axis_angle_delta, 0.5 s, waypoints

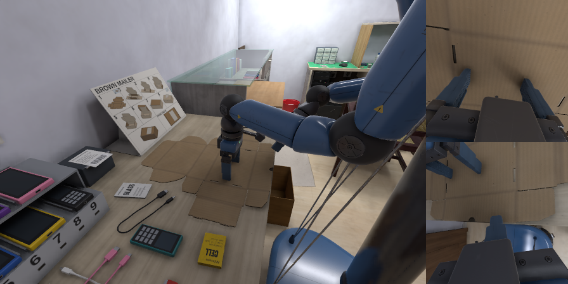R 293 -94 867, 47 39 -79, 23 -92 -32, 0. L 427 36 835, 0 0 -100, 0 -100 0, 94. Base. Camera 266 567 1266, 34 -79 -51, -93 -37 -3

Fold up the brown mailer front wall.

right position: -2.2 -0.2 -3.1; rotation: 0.02 0.05 1.00 1.8; gripper: 0.0
left position: -0.2 0.2 -0.5; rotation: 0.11 0.86 -0.50 0.3; gripper: 9.4
base: 0.0 0.0 0.0
